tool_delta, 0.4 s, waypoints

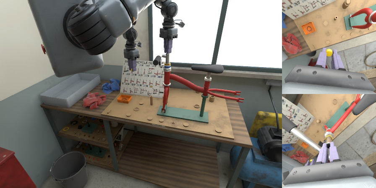R 143 240 899, 0 100 0, 58 0 -81, 11. L -73 351 930, -1 100 0, 66 0 -75, 21. Base. Camera 698, -3 50 86, 100 6 0

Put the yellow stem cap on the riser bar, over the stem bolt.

R501500500500500596489 L501500500499501500480 B500499500
